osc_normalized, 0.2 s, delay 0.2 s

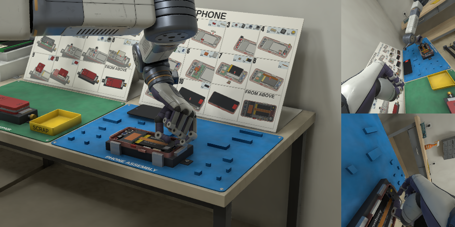R 442 -426 36, -49 10 -87, -21 -98 0, 5, tips 18 32 107, 18 60 108, 6 44 64, -10 41 58, -22 41 53. L 676 9 265, -5 -20 -98, -3 98 -20, 0, tips 14 -39 123, 22 -48 125, 4 -49 124, -12 -51 122, -28 -53 110. Base. Camera -652 -806 561, 88 31 -36, 32 -95 -1

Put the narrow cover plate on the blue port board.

[-0.001, 0.001, -0.008, 0.000, 0.000, 0.000, 1.00, 0.000, 0.000, 0.000, 0.000, 0.000, 0.000, 0.000, 0.000, 0.000, 0.000, 0.000, 0.000, 0.000, 0.000, 0.000, 0.000, 0.000, 0.000, 0.000, 0.000, 0.000, 1.00, 0.000, 0.000, 0.000, 0.000, 0.000, 0.000, 0.000, 0.000, 0.000, 0.000, 0.000, 0.000, 0.000, 0.000, 0.000, 0.000, 0.000, 0.000]
